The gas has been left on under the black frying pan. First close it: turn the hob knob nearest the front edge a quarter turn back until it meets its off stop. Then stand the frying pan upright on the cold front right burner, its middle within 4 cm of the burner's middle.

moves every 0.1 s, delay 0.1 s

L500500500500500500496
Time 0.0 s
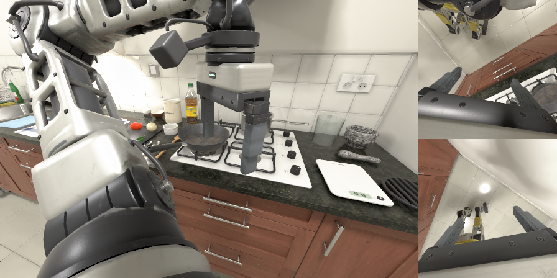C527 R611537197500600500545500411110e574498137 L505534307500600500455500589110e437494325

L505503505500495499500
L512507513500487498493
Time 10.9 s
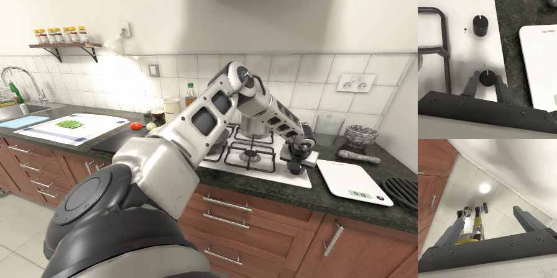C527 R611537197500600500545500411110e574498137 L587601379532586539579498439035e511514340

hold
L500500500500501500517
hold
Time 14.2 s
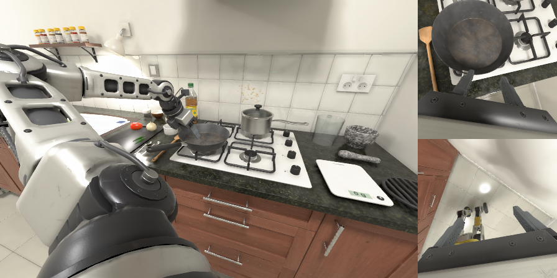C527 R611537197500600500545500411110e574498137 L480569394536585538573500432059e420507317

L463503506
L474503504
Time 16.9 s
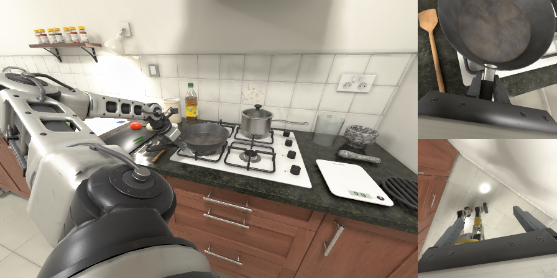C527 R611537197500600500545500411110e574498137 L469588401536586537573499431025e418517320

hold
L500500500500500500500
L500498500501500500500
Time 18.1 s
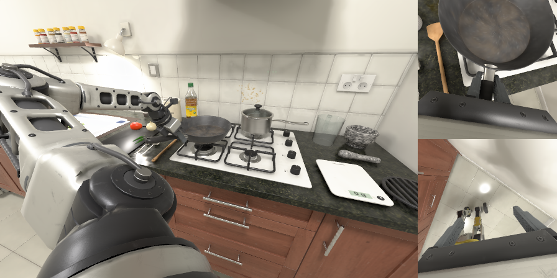C527 R611537197500600500545500411110e574498137 L471577400537584540573500431025e417514317

hold
L500497500503500497500
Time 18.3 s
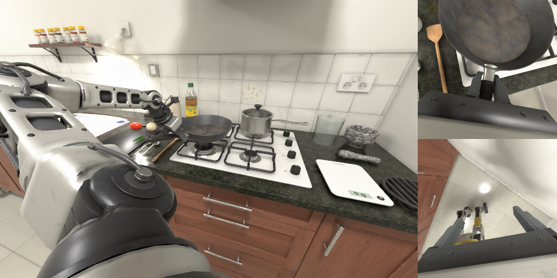C527 R611537197500600500545500411110e574498137 L472576400537584540573500431025e417513317

hold
hold
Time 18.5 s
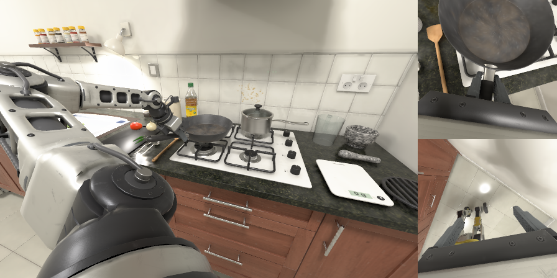C527 R611537197500600500545500411110e574498137 L472576400538583540573500431025e417514316

L509497498
L518497495
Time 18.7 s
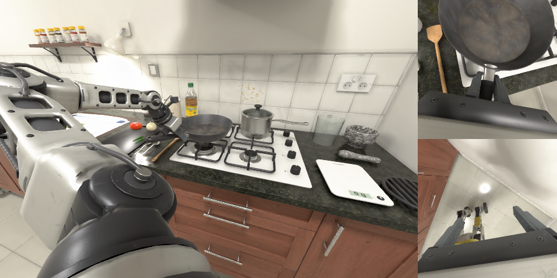C527 R611537197500600500545500411110e574498137 L472576400538583540573500431025e417514316

L527497491502500497500
L531496489
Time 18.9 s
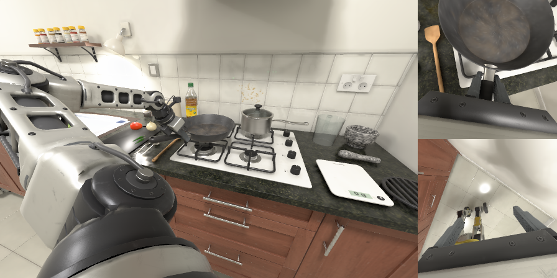C527 R611537197500600500545500411110e574498137 L476576399538583541573500432025e418512317

L537496488e511494510
L542496486e512496512
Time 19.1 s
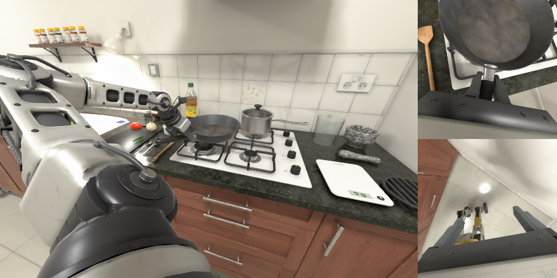C527 R611537197500600500545500411110e574498137 L484576396538583541573500432025e421509320

L545496485503502497500e515498515
L546495485e516499516
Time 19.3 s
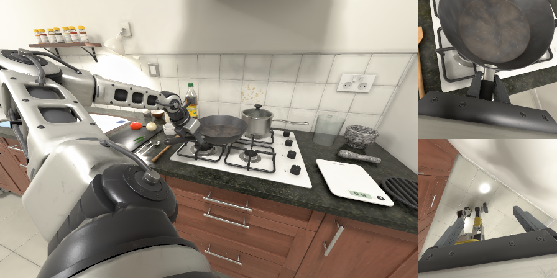C527 R611537197500600500545500411110e574498137 L493576393538583541573500432025e424508323

L546495485
L546496485
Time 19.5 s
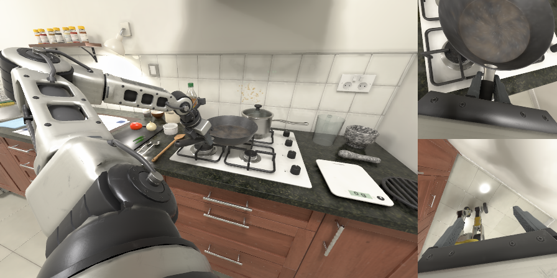C527 R611537197500600500545500411110e574498137 L501575391538583541573500432025e426508325

L544499485
L539504487
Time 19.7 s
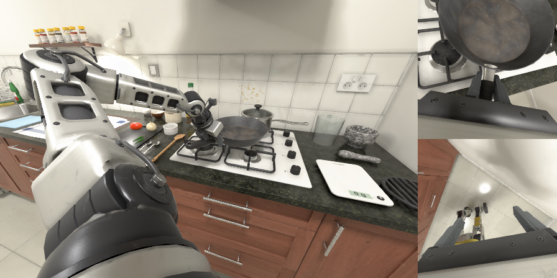C527 R611537197500600500545500411110e574498137 L511575388538583541573500432025e430509330

L529511491
L519517494
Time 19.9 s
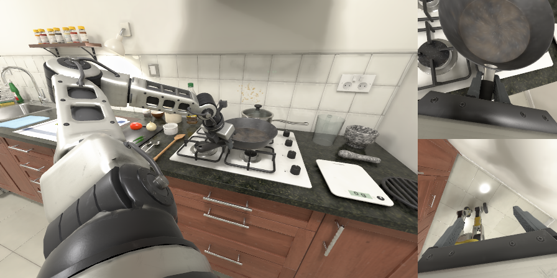C527 R611537197500600500545500411110e574498137 L519577385538583541573500432025e434512334

L510517497
L505514499501500498500
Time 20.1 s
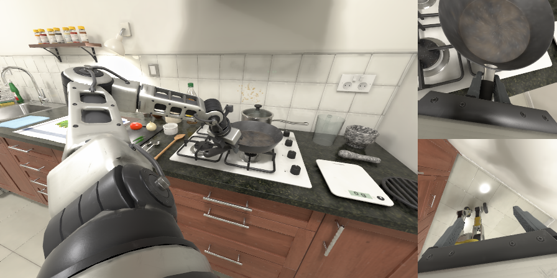C527 R611537197500600500545500411110e574498137 L524581383539582541573500431025e436516338

L501510500500500500500
L499507499498500502500
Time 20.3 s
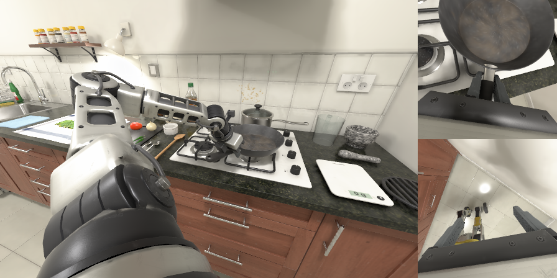C527 R611537197500600500545500411110e574498137 L525586383539583540573499431025e438519340

L500502500
L501500500
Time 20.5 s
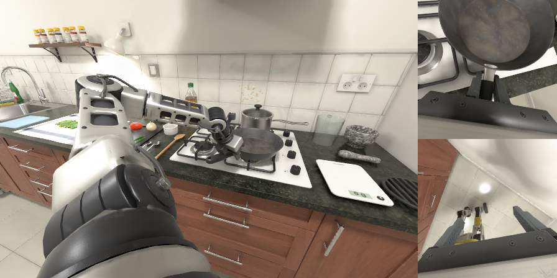C527 R611537197500600500545500411110e574498137 L524587383536585538572499431025e439520340

L500500500
L500499500501500499500
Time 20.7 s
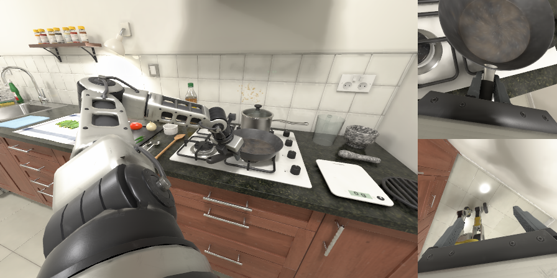C527 R611537197500600500545500411110e574498137 L525588383536585538573500431025e439521340

hold
hold
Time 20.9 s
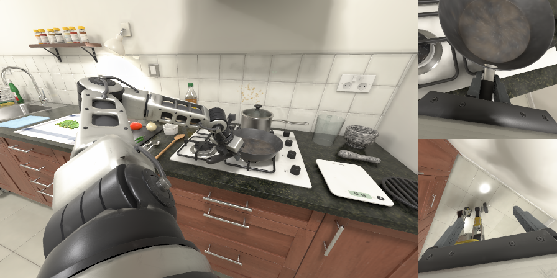C527 R611537197500600500545500411110e574498137 L525588383536585538573500431025e439521340

L500500500499500501536
hold
